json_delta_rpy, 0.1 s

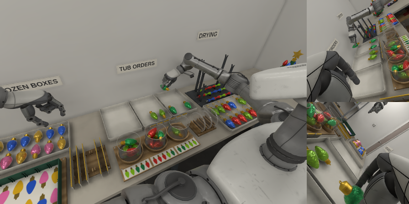R 773 -160 132, 25 34 -91, -20 93 30, 21, tips 14 24 134, 16 74 135, 7 48 68, -11 47 60. L 521 480 313, 6 -16 -99, -36 92 -17, 28, tips 14 -21 134, 17 -81 136, 7 -47 80, -11 -44 71. Base. Camera 31 328 685, 69 -37 -62, -46 -89 2

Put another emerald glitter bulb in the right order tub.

{"right": {"position": {"x": -26.6, "y": 8.0, "z": 4.8}, "rotation": {"roll": -1.9, "pitch": 1.2, "yaw": 0.5}, "grip": 0.06}}
